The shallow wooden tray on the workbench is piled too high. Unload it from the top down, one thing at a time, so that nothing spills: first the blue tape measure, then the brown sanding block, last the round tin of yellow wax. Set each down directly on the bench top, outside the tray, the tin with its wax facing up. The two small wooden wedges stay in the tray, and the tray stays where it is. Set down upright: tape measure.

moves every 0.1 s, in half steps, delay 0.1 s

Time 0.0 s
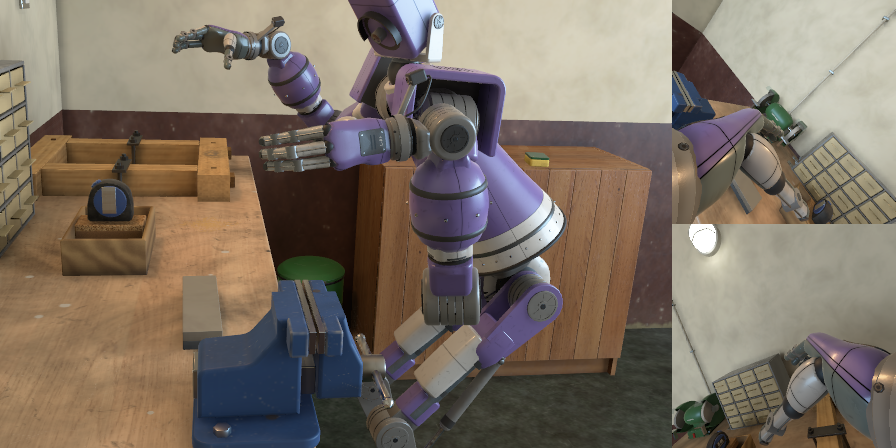C517 R427528672477535409409459508096t515488623i521606624m504606625r487607622e500581739 L483545516412520544545502589096t515512623i521394624m504394625r487393622e549609535

hold
Lt500501499i500498499
Lt500508497i500491496m500495498r500498499
Lt499515492i500485492m500486492r500491495
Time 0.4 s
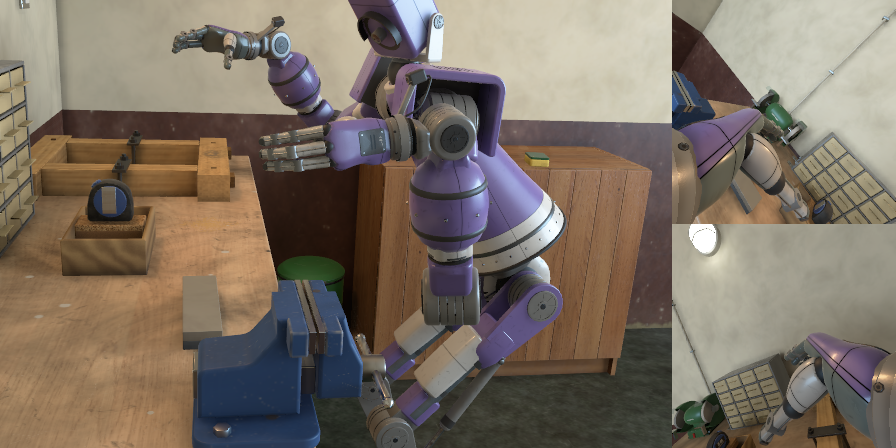C517 R427528672477535409409459508096t515488623i521606624m504606625r487607622e500581739 L483545516413520544545502589096t515512623i521394624m504394625r487393622e549609535

Lt501521487i500479486m500483489r500485490
Lt502518486i500481485m500484488r500483488
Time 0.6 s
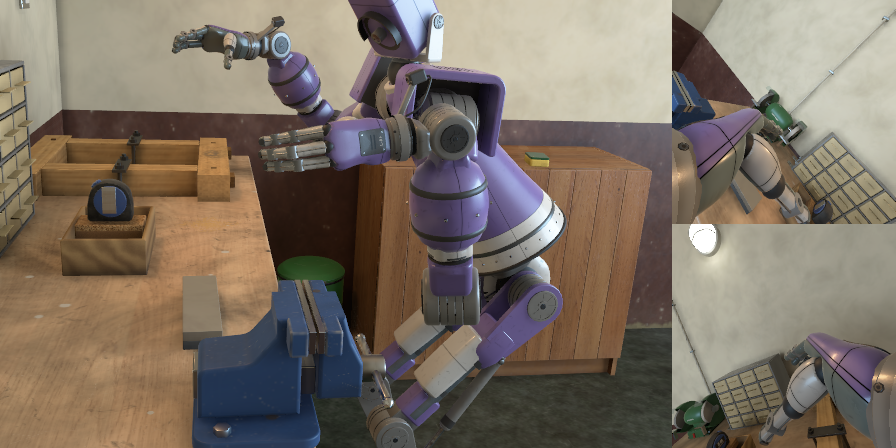C517 R427528672477535409409459508096t515488623i521606624m504606625r487607622e500581739 L483545516413520544545502589096t515519620i521389622m504389623r487391620e549609535

Lt499510491m500491492
Lt499505495m500492493r500492494
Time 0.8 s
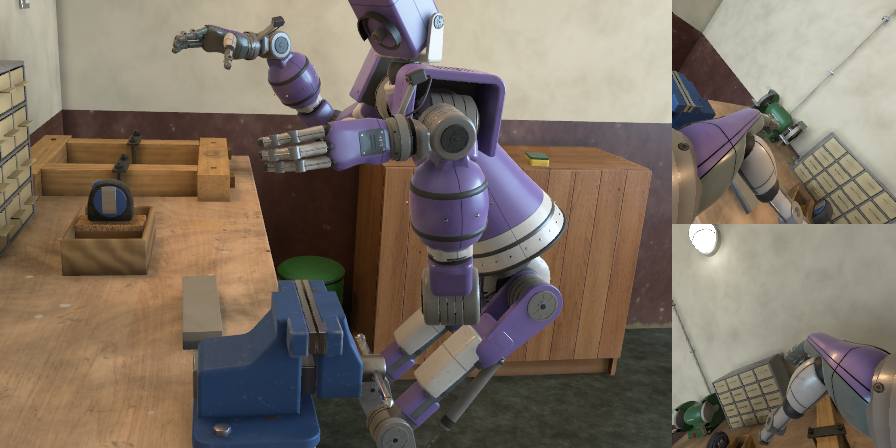C517 R427528672477535409409459508096t515488623i521606624m504606625r487607622e500581739 L483545516413520544545502589096t516531612i521376613m504377615r487380613e549609535

Lt499501498r500494495
Lt500499500i500501501m500499499r500498498
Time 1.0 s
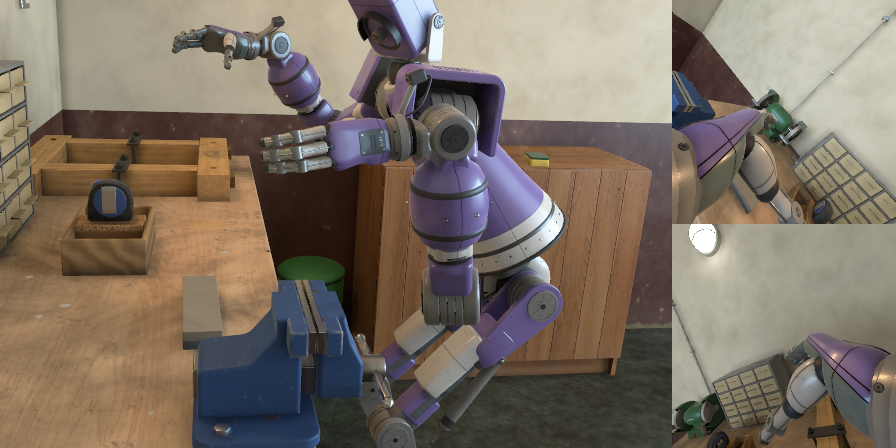C517 R427528672477535409409459508096t515488623i521606624m504606625r487607622e500581739 L483545516413520544545501589096t515536607i521371608m504373611r487374608e549609535

L495502504495502502500t500494506i500507506m500508507r500508506
L486504509485508503500t500488509i500513510m500512510r500512510
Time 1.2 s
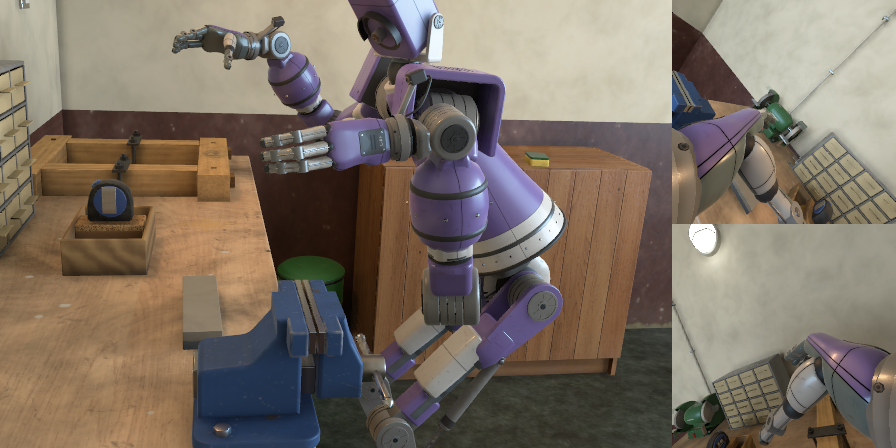C517 R427528672477535409409459508096t515488623i521606624m504606625r487607622e500581739 L483545516413520544545501589096t515536607i521370607m504370609r487371606e549609535

L473506517469516506500t500488509i500513510m500512509r500512509
L459510526452524509500t500490506i500513509m500513509r500512508
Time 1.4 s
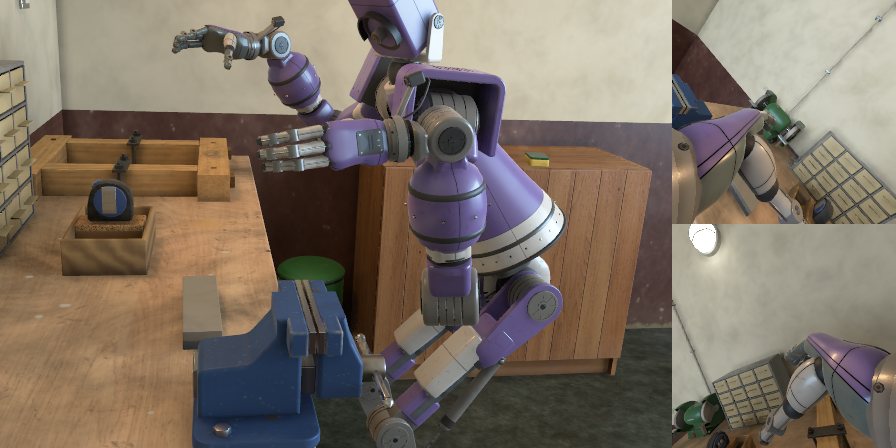C517 R427528672477535409409459508096t515488623i521606624m504606625r487607622e500581739 L481546517414522546549509587096t515528614i521379615m504379616r487380613e548610537

L449512532442530510500i500512507m500512507r500513507
L445514536437532512500t500497502i500513507m500512506r500512505
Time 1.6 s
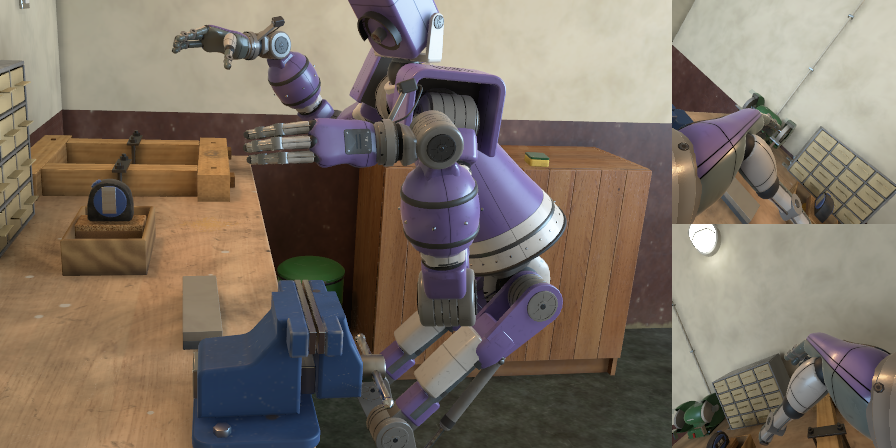C517 R427528672477535409409459508096t515488623i521606624m504606625r487607622e500581739 L478547520417526549554522581096t515524617i521384619m504384620r487384616e548611537

L444514538434534513500t500497502i500512505m500513503r500512503e475500500
L443514540434534513500t500496502i500511502m500512501r500511501
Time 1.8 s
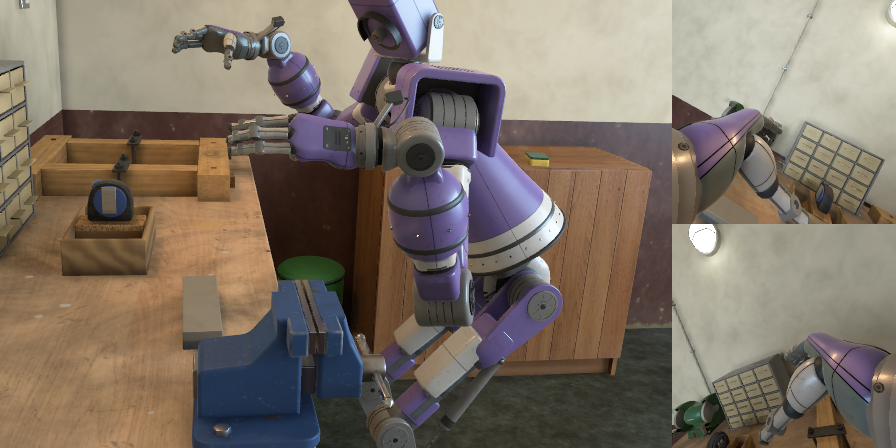C517 R427528672477535409409459508096t515488623i521606624m504606625r487607622e500581739 L472549523422535552562541566096t515521618i521392623m504392624r487393621e546611538

L444514538436532514500t500492504i500509501m500512500r500512500
L444514538436532514500t500490505i500511500m500512500r500511500
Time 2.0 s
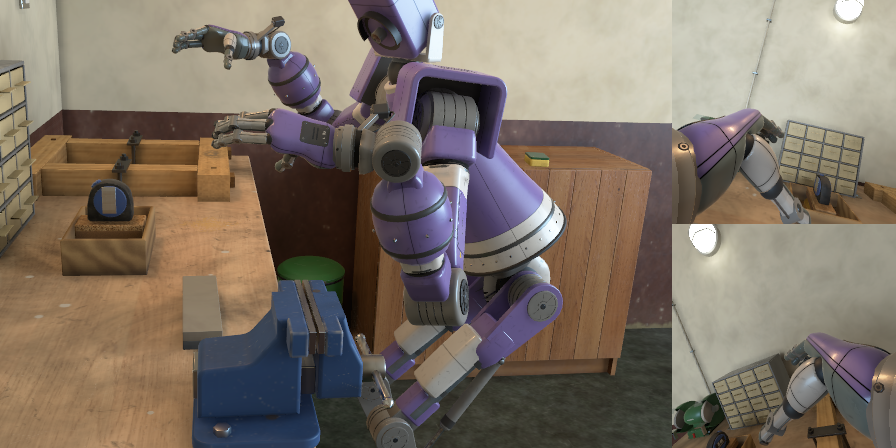C517 R427528672477535409409459508096t515488623i521606624m504606625r487607622e500581739 L466551528427544552567558546096t515519620i521400626m504400625r487400622e543610537

L445514539434532513500t500489504i500512500m500511500r500511500
L443514542433534512500t500488502m500505500r500505500e464470470
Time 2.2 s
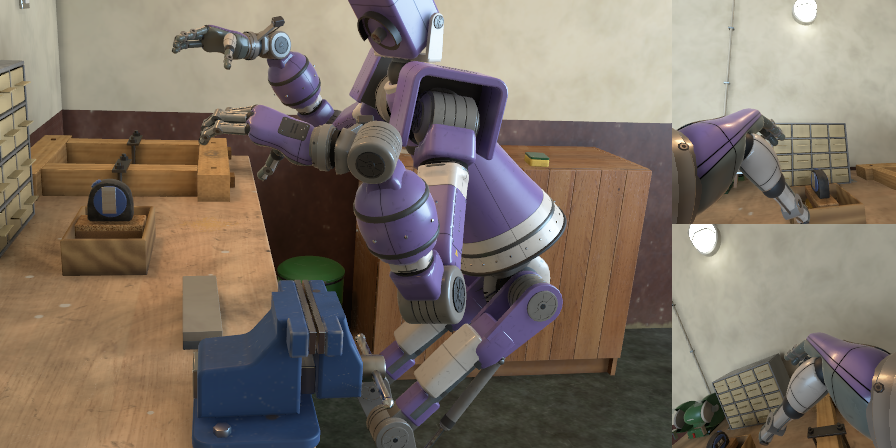C517 R427528672477535409409459508096t515488623i521606624m504606625r487607622e500581739 L460552532430552549568570523093t515514622i521405626m504407625r487407622e541609535

L443514542434534513500t500487501i500504500m500504500r500504500e459466471
L444514541434534513500t500490500i500501500e457462470
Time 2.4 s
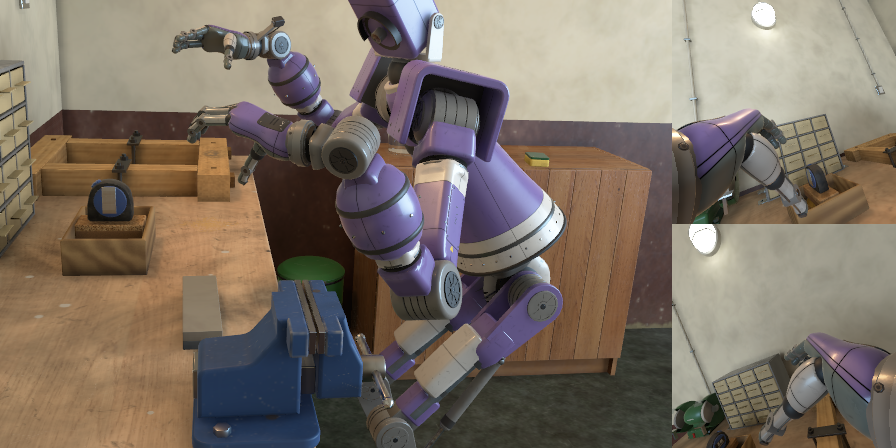C517 R427528672477535409409459508096t515488623i521606624m504606625r487607622e500581739 L453555537434563542565575489075t515504625i521414625m504413625r487413622e535603530

L447516540434532513500t500492499
L446516542434534513500t500499500i500503500m500502500
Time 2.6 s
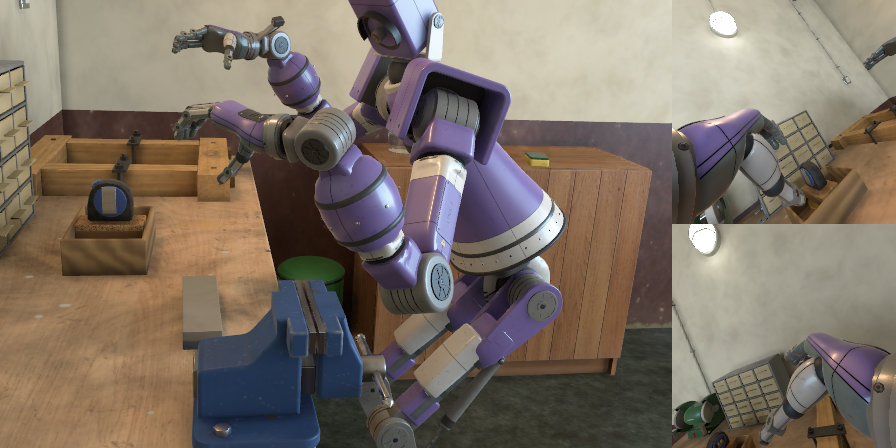C517 R427528672477535409409459508096t515488623i521606624m504606625r487607622e500581739 L449556540436568536561574470069t515498625i521414626m504414625r487414622e533601528

L446516542436534514500t501486500i500510499m500505499
L445516543434534513500t500497500i500499500m500500499
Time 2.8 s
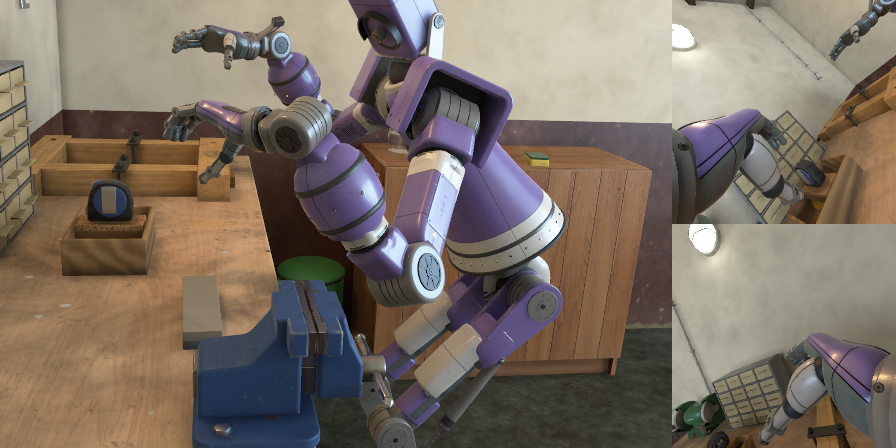C517 R427528672477535409409459508096t515488623i521606624m504606625r487607622e500581739 L443558544437573527552566446065t515495625i521415626m504415625r487414622e528596525

L445516543434532513500t500491500i500503500m500502500
L445518543434532513500t499503499i500494500m500497500e436456500
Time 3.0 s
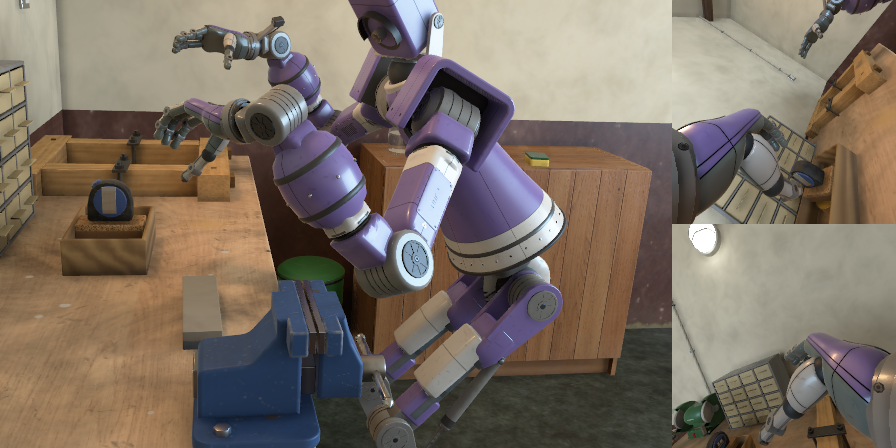C517 R427528672477535409409459508096t515488623i521606624m504606625r487607622e500581739 L437560548436575518541553426054t516489625i521421625m504418625r487414622e522591523

L449518541437532512500m500498501
L453516538442530512500
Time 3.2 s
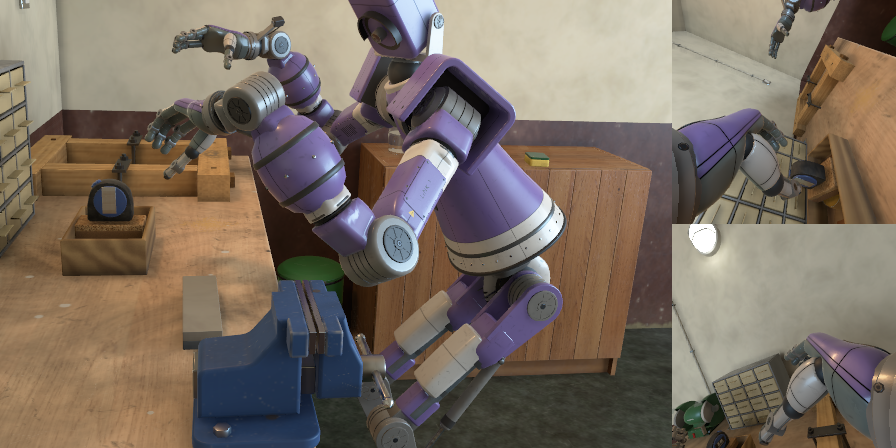C517 R427528672477535409409459508096t515488623i521606624m504606625r487607622e500581739 L431562552434575507529534411055t515488625i521418625m504417625r487414622e516586522

L463512528454524510500t500502500
L476508519469516506500
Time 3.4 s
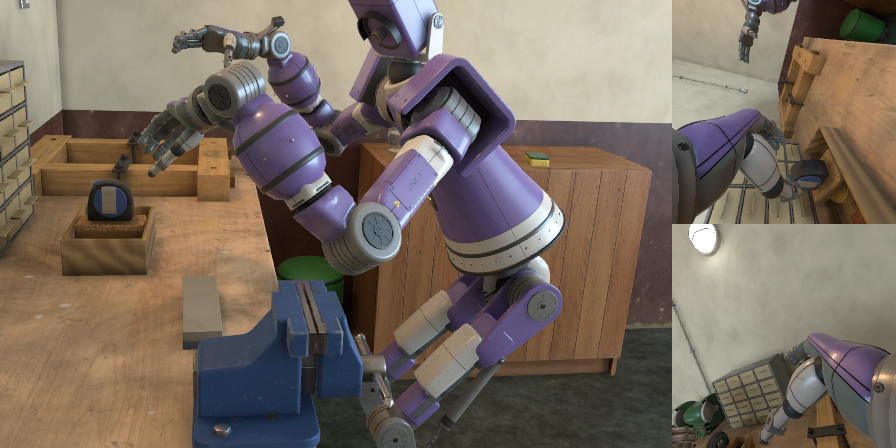C517 R427528672477535409409459508096t515488623i521606624m504606625r487607622e500581739 L426564556432573498518514403061t515491624i521415625m504415625r487414622e510582523

L488504510485508503500
hold
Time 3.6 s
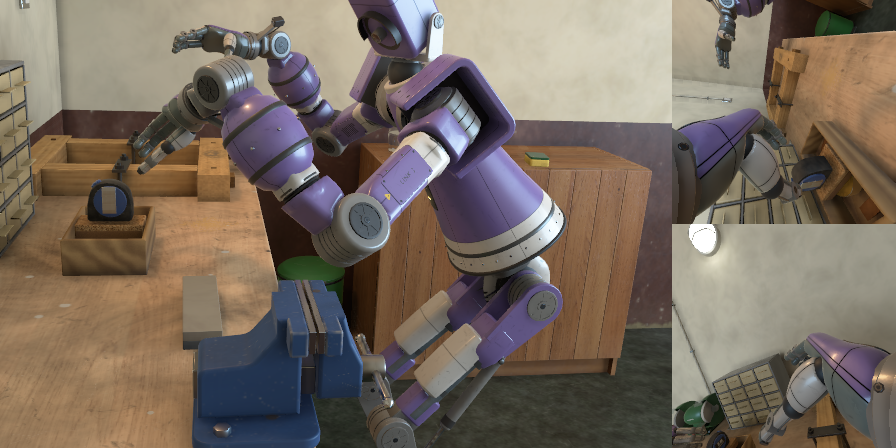C517 R427528672477535409409459508096t515488623i521606624m504606625r487607622e500581739 L423565558430571494511502401062t515492624i521415625m504414626r487414622e506580524

L499500502499500502500
L500500500
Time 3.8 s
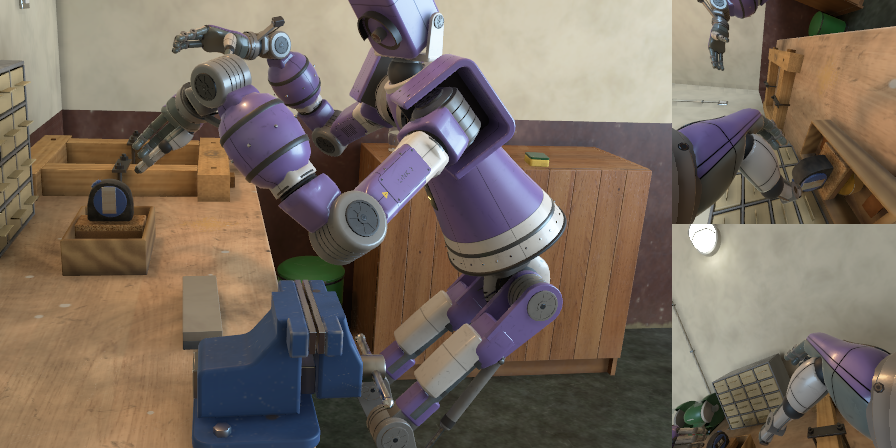C517 R427528672477535409409459508096t515488623i521606624m504606625r487607622e500581739 L422565559429570493509500400062t515492624i521415625m504414626r487414622e506579525

hold
L496506500
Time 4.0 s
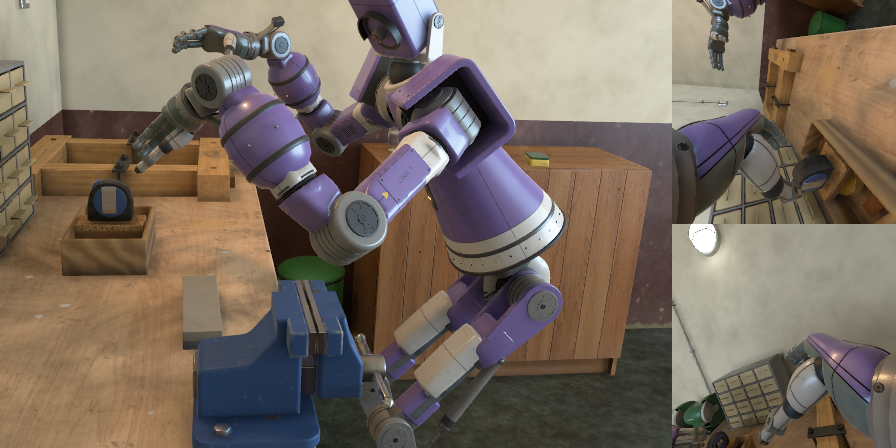C517 R427528672477535409409459508096t515488623i521606624m504606625r487607622e500581739 L422565559429570493510500400062t515492624i521415625m504414626r487414622e506580525

L488518501
L475536500500498500500
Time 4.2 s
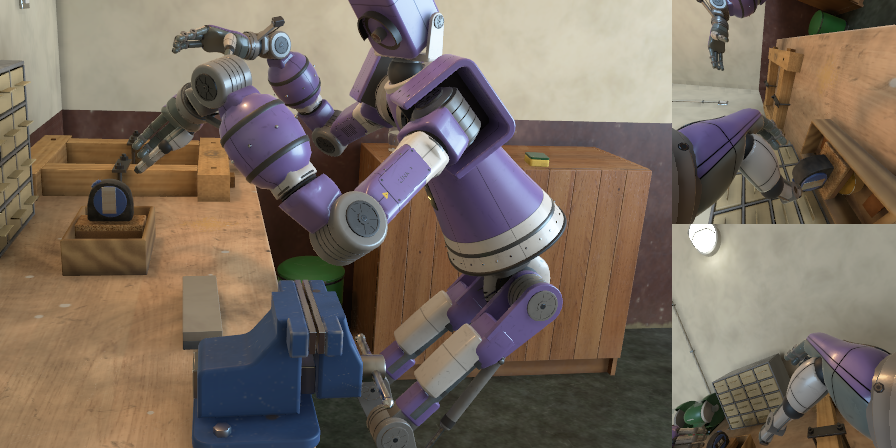C517 R427528672477535409409459508096t515488623i521606624m504606625r487607622e500581739 L422565559429570493510500400062t515492624i521415625m504414626r487414622e506580525

L460552499
L454556498500498500500
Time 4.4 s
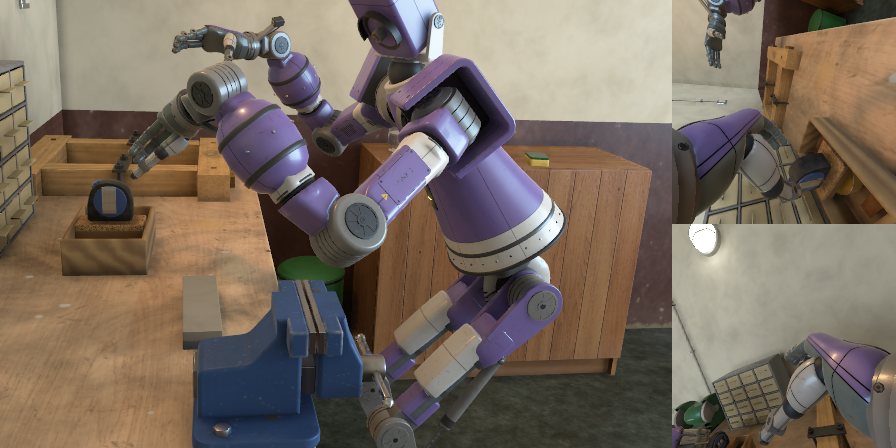C517 R427528672477535409409459508096t515488623i521606624m504606625r487607622e500581739 L419569559429570492510500401062t515492624i521415625m504414626r487414622e506581526

L456548497
L466536496
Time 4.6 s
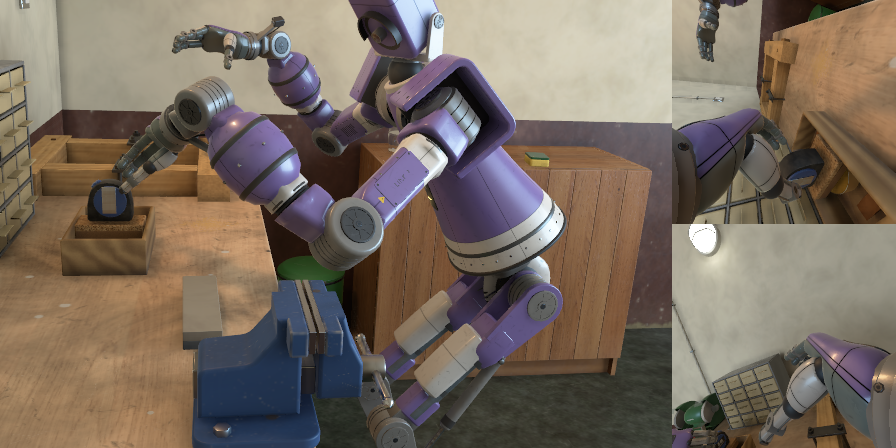C517 R427528672477535409409459508096t515488623i521606624m504606625r487607622e500581739 L414575558429570492511500401062t515492624i521415625m504414626r487414622e505583528

L476524499
L487514500
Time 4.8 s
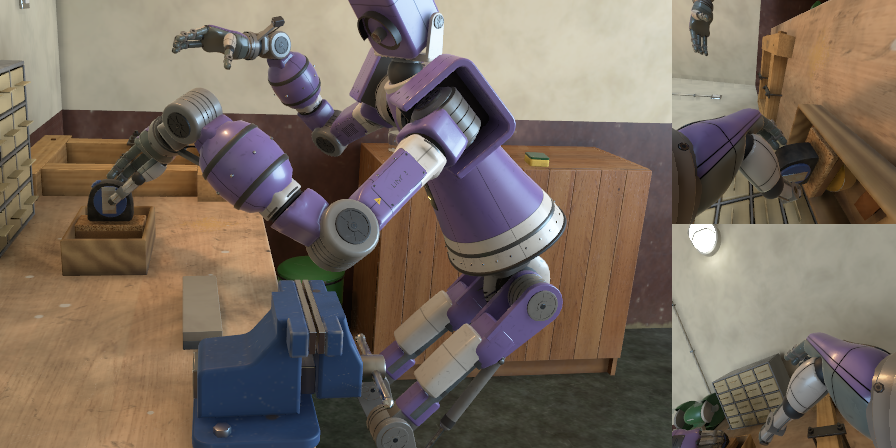C517 R427528672477535409409459508096t515488623i521606624m504606625r487607622e500581739 L410580558429570492511500401062t515492624i521415625m504414626r487414622e503584530

hold
hold
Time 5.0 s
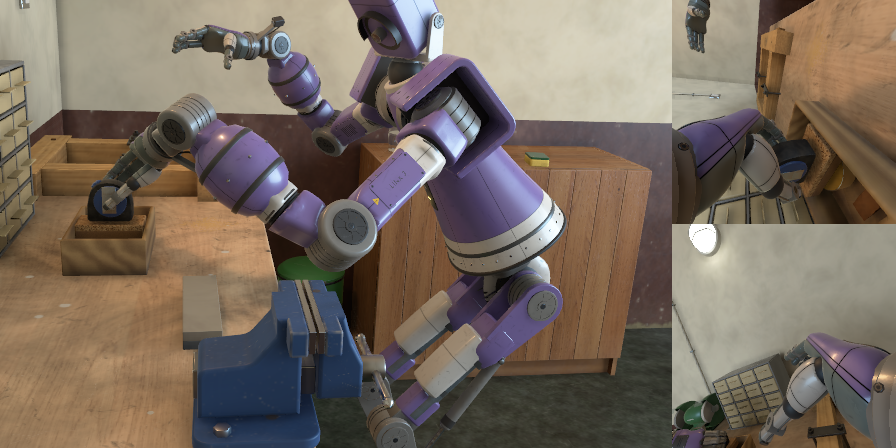C517 R427528672477535409409459508096t515488623i521606624m504606625r487607622e500581739 L408581558429570492511500401062t515492624i521415625m504414626r487414622e503584530

L500500500t500496500i500504500m500504500r500503500
Lt500490500i500510500m500509500r500509500
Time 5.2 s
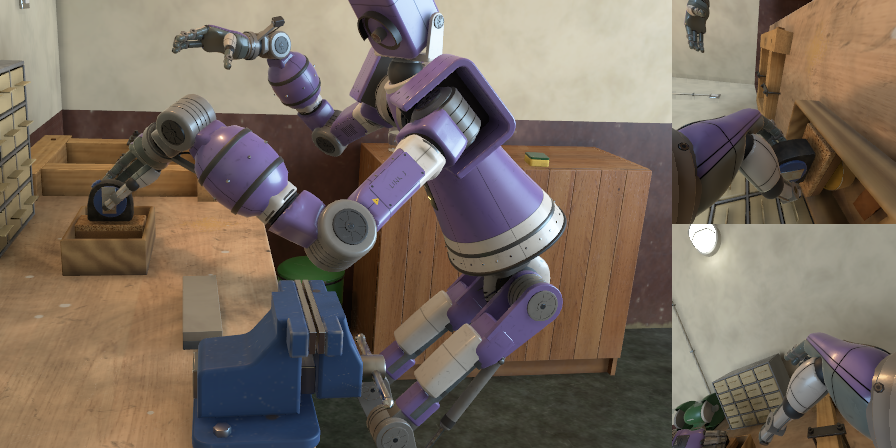C517 R427528672477535409409459508096t515488623i521606624m504606625r487607622e500581739 L408581558429570492511500401062t515492624i521415625m504414626r487414622e503584530

Lt500488500i500513500m500512500r500512500
Lt500488500i500512500m500512500r500512500
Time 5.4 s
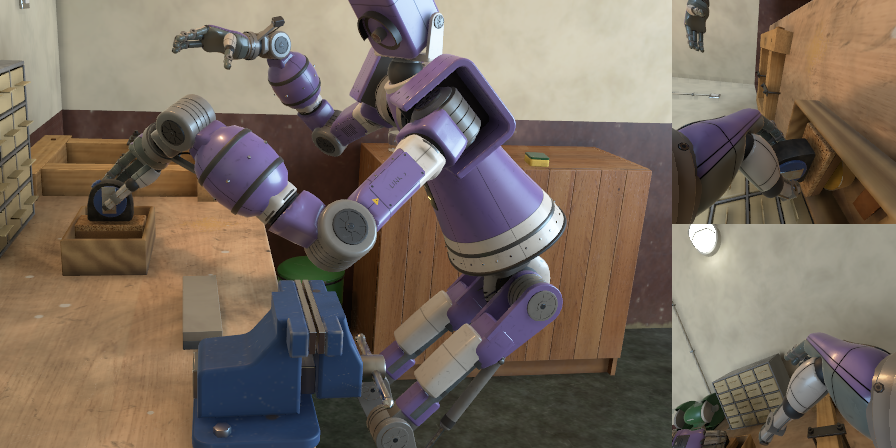C517 R427528672477535409409459508096t515488623i521606624m504606625r487607622e500581739 L408581558429570492511500401051t515486624i521421625m504420626r487420622e503585530

Lt500490500i500512500m500513500r500512500
Lt500491500i500511500m500513500r500512500
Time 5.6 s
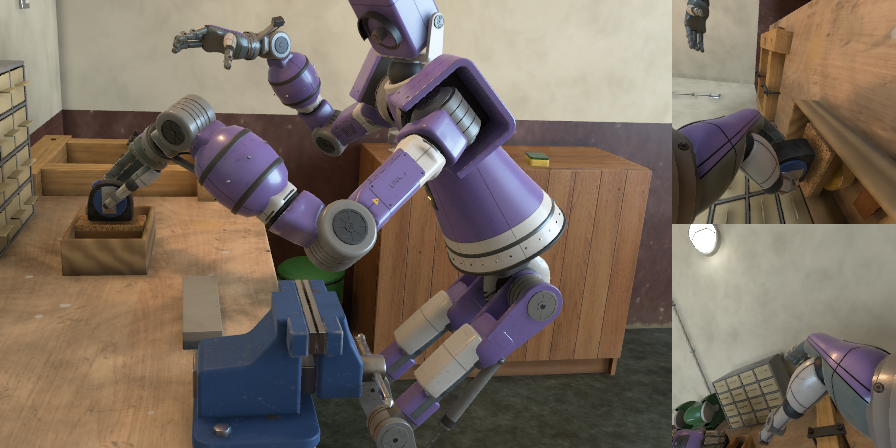C517 R427528672477535409409459508096t515488623i521606624m504606625r487607622e500581739 L408581558429570492511500401036t515479624i521429625m504428626r487427622e503585530

Lt500491500i500511500m500511499r500511500
Lt501497499i500502499m500501499r500505500
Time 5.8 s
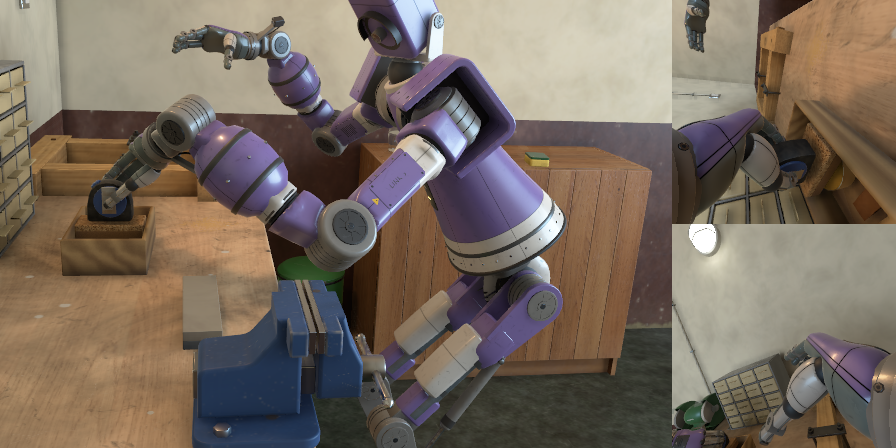C517 R427528672477535409409459508096t515488623i521606624m504606625r487607622e500581739 L408581558429570492511500401028t515477625i521433626m504434626r487434622e503585530

Lt501487497i500504498m500501498r500502499
Lt502478494i500507497m500502498r500502499
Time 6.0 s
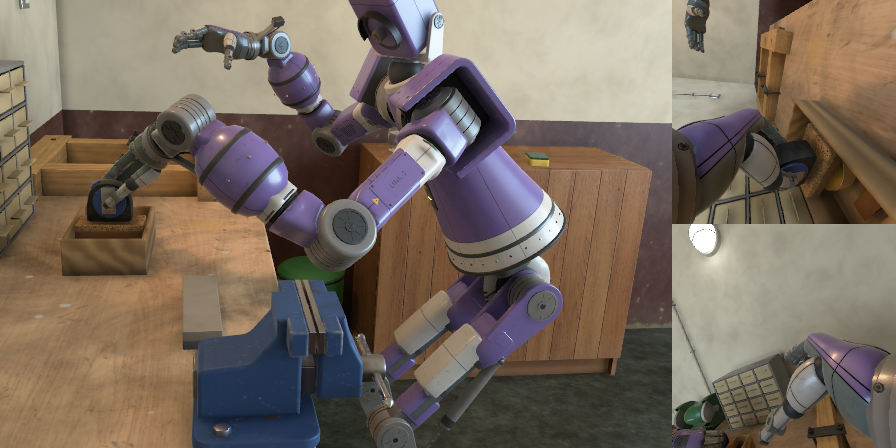C517 R427528672477535409409459508096t515488623i521606624m504606625r487607622e500581739 L408581558429570492511500401029t515478625i521434626m504435626r487436622e503584530

Lt502477493i500509497m500504498r500504499
L500492500t502477493i499512497m500507498r501504499
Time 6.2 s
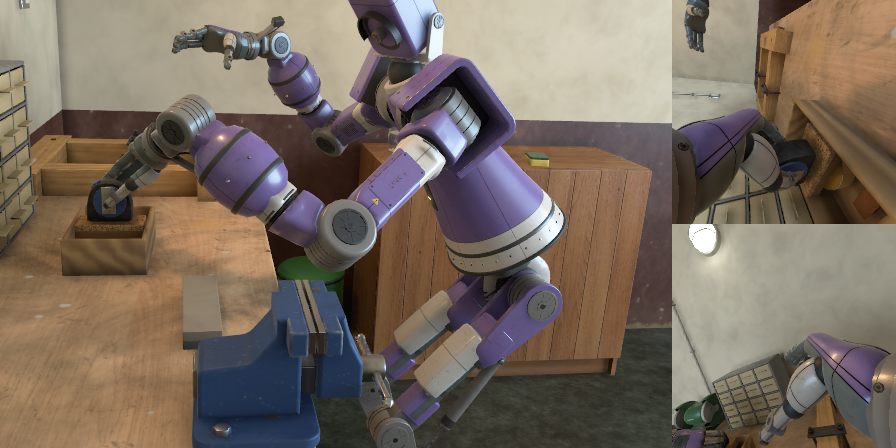C517 R427528672477535409409459508096t515488623i521606624m504606625r487607622e500581739 L408581558429570492511500401027t515476624i521434625m504434625r487435622e503584530

L500482500
L500466500i499514497m501508498r501505498
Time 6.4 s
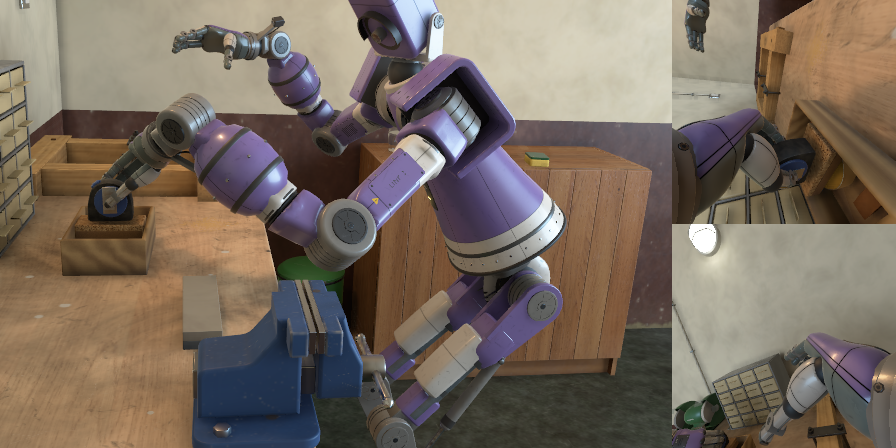C517 R427528672477535409409459508096t515488623i521606624m504606625r487607622e500581739 L408580558429570492511500401026t517475624i521433625m504434625r487435622e503584530

L500458500t499479494i500514496r500504499
L502464501r500503499
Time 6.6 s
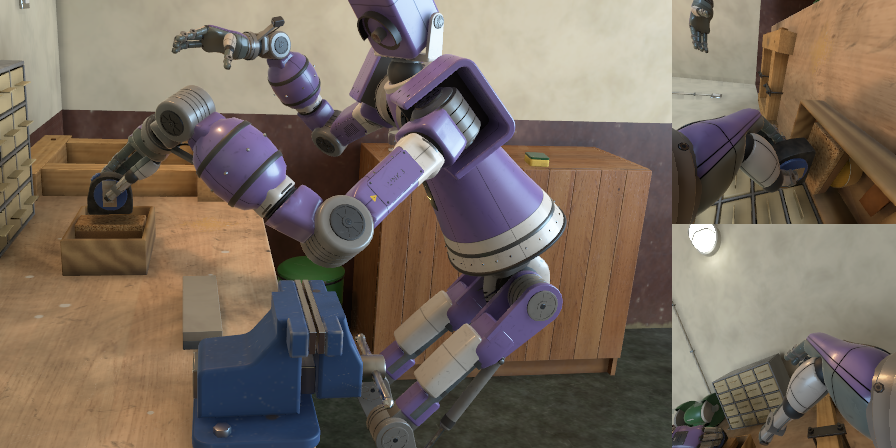C517 R427528672477535409409459508096t515488623i521606624m504606625r487607622e500581739 L408576558429570492511500401026t517475624i521433626m504434626r488436622e502583530

L502476501
L502488501
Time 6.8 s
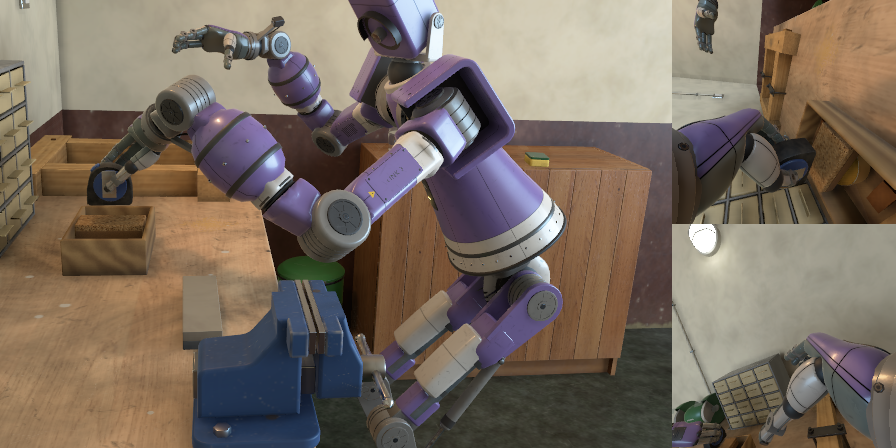C517 R427528672477535409409459508096t515488623i521606624m504606625r487607622e500581739 L408573558429570492511500401026t517476624i521434626m504435626r487436622e500581530

L500494500
Lt498478494m500506498
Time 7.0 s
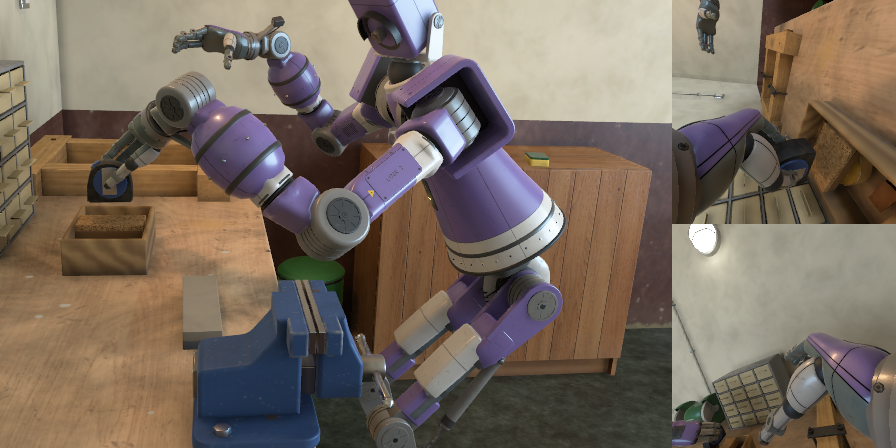C517 R427528672477535409409459508096t515488623i521606624m504606625r487607622e500581739 L408572558429570492511500401026t517476624i521434626m504435626r487436622e500580530

hold
L502500496
